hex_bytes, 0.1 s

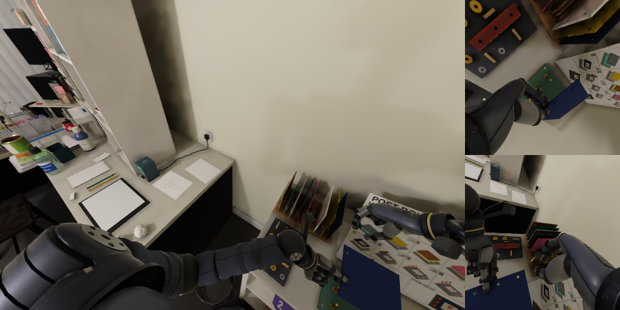R 391 470 212, -17 98 -1, -34 -5 94, 16, tips 15 31 124, 24 62 125, 6 62 125, -10 40 66, -22 39 60. L 332 590 123, 85 19 -49, 0 -93 -36, 0, tips 16 -39 124, 24 -52 125, 7 -51 125, -11 -43 56, -22 -42 51. Base. Camera 739, 0 64 77, 100 0 0

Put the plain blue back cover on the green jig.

7F380489A8327A7778D518008008008008008008008008008008008008008008007D87BE84378B7C4750FFB800800800800800800800800800800800800800800800800800800
